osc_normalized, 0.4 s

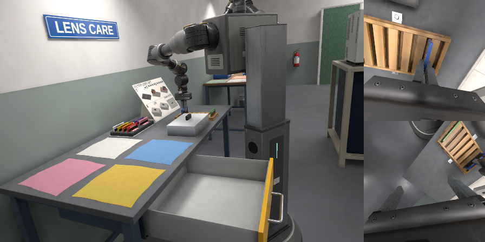R 463 -172 1125, 0 -1 -100, 1 100 -1, 110. L 510 100 898, 0 0 -100, 82 58 0, 5. Base. Camera -895 945 1288, 83 -48 -28, -52 -85 -10

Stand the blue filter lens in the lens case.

[0.000, 0.000, 0.000, 0.000, 0.000, 0.000, -1.00, 0.001, 0.003, 0.214, 0.000, 0.000, 0.000, 1.00, 0.000, 0.000, 0.000]
